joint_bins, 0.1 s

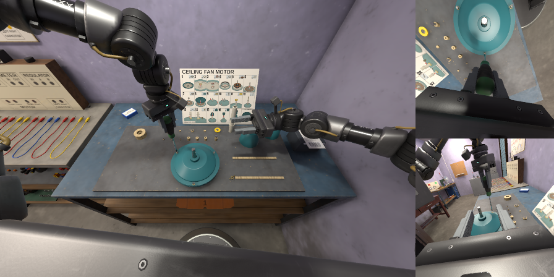R joints 79 43 -99 98 0 45 -108, 509 -62 217, -19 98 -6, 98 19 0, 50. L joints 128 23 -124 115 -60 25 -130, 479 189 218, 0 0 -100, -79 62 0, 29. Torso joints 695. Base. Head 6 50. Camera 127 8 586, 64 6 -77, 10 -100 0

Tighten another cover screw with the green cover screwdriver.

128 128 128 128 128 128 128 117 126 129 132 129 124 127 171 0 128 128 128 128 128 128
